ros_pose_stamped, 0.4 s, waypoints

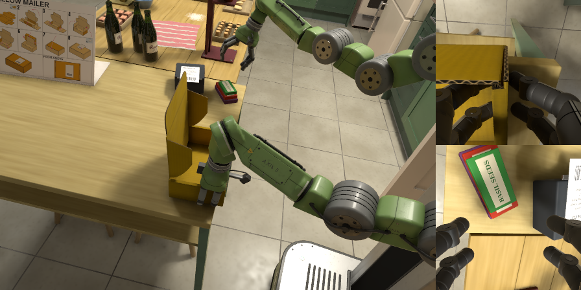R 663 -481 912, 33 18 -93, 88 30 37, 78, tips 18 -47 147, 18 47 147, -18 46 147, -18 -47 147. L 540 122 811, 12 3 -99, -17 99 1, 9, tips 18 6 147, 18 -19 147, -18 -18 147, -18 11 147. Base. Camera 401 626 1538, 18 -69 -70, -94 -33 9
right_pose: {position: {x: 0.6629, y: -0.4811, z: 0.9124}, orientation: {x: 0.567, y: 0.801, z: 0.171, w: 0.088}}
right_gripper: {position: 0.0778}
right_thumb: {thumb_x: 0.0184, thumb_y: -0.0472, thumb_z: 0.1469}
right_index: {index_x: 0.0184, index_y: 0.0466, index_z: 0.1466}
right_middle: {middle_x: -0.0184, middle_y: 0.0464, middle_z: 0.1467}
right_ring: {ring_x: -0.0184, ring_y: -0.0468, ring_z: 0.1469}
left_pose: {position: {x: 0.5398, y: 0.1216, z: 0.8106}, orientation: {x: -0.084, y: 0.995, z: 0.010, w: 0.059}}
left_gripper: {position: 0.0088}
left_thumb: {thumb_x: 0.0184, thumb_y: 0.0056, thumb_z: 0.1470}
left_index: {index_x: 0.0184, index_y: -0.0192, index_z: 0.1472}
left_middle: {middle_x: -0.0184, middle_y: -0.0180, middle_z: 0.1467}
left_ring: {ring_x: -0.0184, ring_y: 0.0107, ring_z: 0.1469}
base: {forward: 0.0000, left: 0.0000, turn_left: 0.000}

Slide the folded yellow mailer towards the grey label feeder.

right_pose: {position: {x: 0.6631, y: -0.4813, z: 0.9122}, orientation: {x: 0.567, y: 0.801, z: 0.171, w: 0.087}}
right_gripper: {position: 0.0780}
right_thumb: {thumb_x: 0.0184, thumb_y: -0.0470, thumb_z: 0.1469}
right_index: {index_x: 0.0184, index_y: 0.0463, index_z: 0.1465}
right_middle: {middle_x: -0.0184, middle_y: 0.0472, middle_z: 0.1462}
right_ring: {ring_x: -0.0184, ring_y: -0.0469, ring_z: 0.1469}
left_pose: {position: {x: 0.5399, y: 0.1216, z: 0.8105}, orientation: {x: -0.084, y: 0.995, z: 0.013, w: 0.059}}
left_gripper: {position: 0.0000}
left_thumb: {thumb_x: 0.0184, thumb_y: -0.0118, thumb_z: 0.1377}
left_index: {index_x: 0.0184, index_y: 0.0063, index_z: 0.1357}
left_middle: {middle_x: -0.0184, middle_y: 0.0060, middle_z: 0.1359}
left_ring: {ring_x: -0.0184, ring_y: -0.0133, ring_z: 0.1346}
base: {forward: 0.0000, left: -0.0001, turn_left: -0.001}
